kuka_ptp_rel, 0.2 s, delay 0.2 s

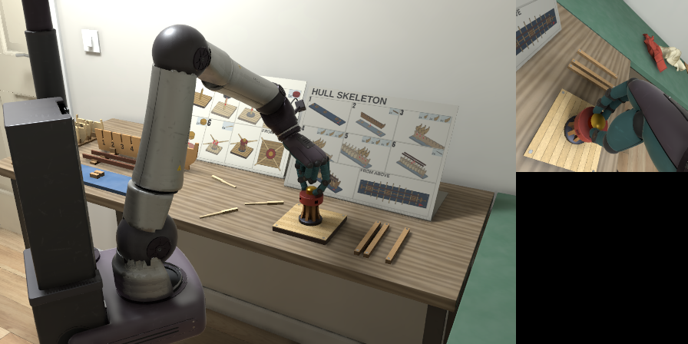R joints -9 16 23 102 -46 71 110, 486 101 905, 0 1 -100, 50 -86 0, 19, tips 15 28 124, 24 63 125, 6 62 125, -10 43 56, -22 42 50. Torso joints 516. Base. Camera -116 -873 1439, 39 83 -40, 90 -43 -1

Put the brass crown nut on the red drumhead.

PTP_REL {A1 -0.68, A2 5.43, A3 -3.99, A4 -8.78, A5 9.90, A6 9.70, A7 15.40}
GRIP(4.8)
